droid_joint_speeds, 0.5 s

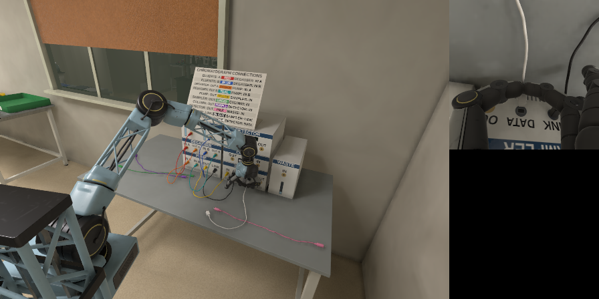R joints 5 54 -57 92 64 59 -165, 673 -477 49, 22 -3 -98, 12 99 0, 0, tips 0 -13 158, 30 103 172, 0 8 161, -30 107 170. Torso joints 395. Base. Camera -340 -492 774, 88 13 -45, 16 -99 4

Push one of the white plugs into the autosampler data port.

[0.02, 0.03, 0.03, -0.09, -0.01, 0.01, 0.06, 1.00, 0.000, 0.000, 0.000, 0.000, -0.008, 0.004, 0.000, 0.000, 0.000, 0.000, -0.017, 0.007, 0.000, 0.000, 0.000, 0.000]
